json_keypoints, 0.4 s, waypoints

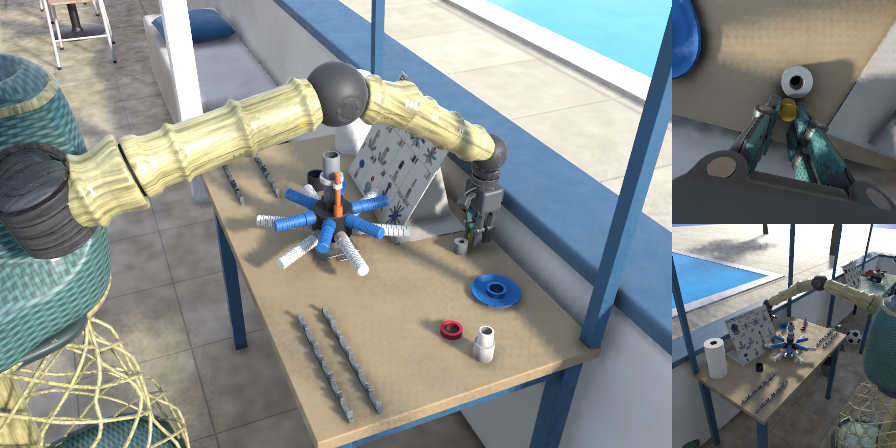R 986 -353 841, 0 0 -100, 25 97 0, 20. Base. Camera -61 -1192 1775, 48 67 -57, 80 -60 -2
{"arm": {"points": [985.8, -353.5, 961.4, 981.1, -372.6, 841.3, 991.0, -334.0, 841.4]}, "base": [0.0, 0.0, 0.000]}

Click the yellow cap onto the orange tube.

{"arm": {"points": [894.7, -338.0, 1037.4, 888.0, -346.0, 917.4, 900.1, -330.1, 917.3]}}
